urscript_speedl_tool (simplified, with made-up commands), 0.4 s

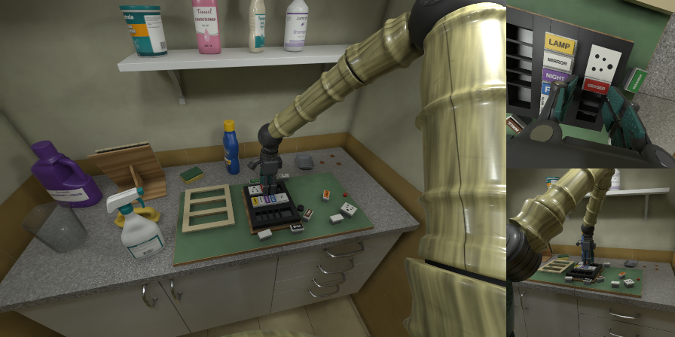R 59 573 622, 0 100 -1, -16 1 99, 54. Base. Head -15 38. Camera 658, 0 61 79, 100 0 0

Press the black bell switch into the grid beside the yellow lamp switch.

speedl(in_tool([-0.063, -0.178, -0.031, 0.01, 0.00, 1.35]), a=5)
rq_move(132)
set_base([0.000, 0.000, 0.000])
set_head([0.00, 0.00])
